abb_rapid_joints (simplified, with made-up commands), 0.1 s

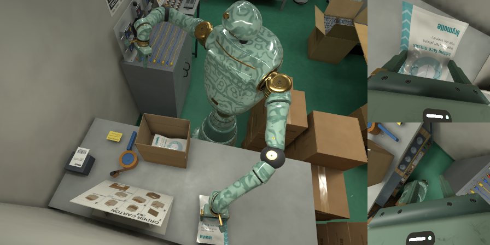R joints 61 85 -41 124 -130 114 -1, 378 -403 355, 26 0 -96, 0 -100 0, 50. L joints 77 45 -105 53 -118 62 49, 574 475 80, 22 21 -95, 73 -68 2, 104. Torso joints 449. Base. Camera 695 420 1148, -29 -39 -87, -79 62 -2
T_ROB_R: MoveAbsJ [61.1,85.5,-41.3,123.7,-129.6,114.2,-1.0], v10, fine, tool0;
T_ROB_R: g_MoveTo 49.9;
T_ROB_L: MoveAbsJ [77.2,44.6,-104.8,53.4,-118.0,62.1,48.8], v10, fine, tool0;
T_ROB_L: g_MoveTo 103.8;
Set_torso [449.0];
Set_base [0.0,0.0,0.0];

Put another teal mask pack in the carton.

T_ROB_R: MoveAbsJ [61.2,85.4,-41.4,123.6,-129.6,114.3,-1.0], v10, fine, tool0;
T_ROB_L: MoveAbsJ [72.8,41.1,-103.3,46.8,-116.3,58.3,47.6], v300, fine, tool0;
Set_base [-0.1,0.0,0.0];
